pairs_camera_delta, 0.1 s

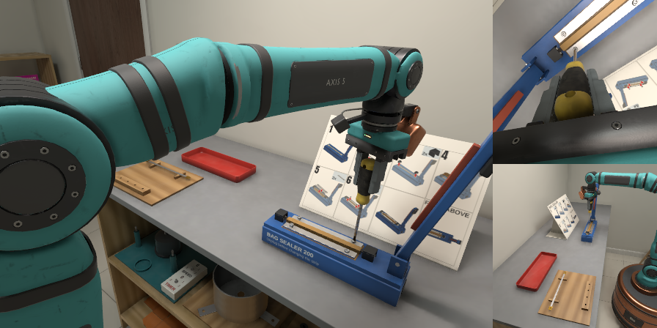R 249 40 632, -3 91 41, -45 -38 81, 31. Base. Camera 518, 2 -91 -42

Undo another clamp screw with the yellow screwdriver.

position x=+0 y=+1 z=+1 rotation rx=+0.8 ry=-33.1 rz=-15.4 grip=-31 | base forward=+0 left=+0 turn_left=+0.0
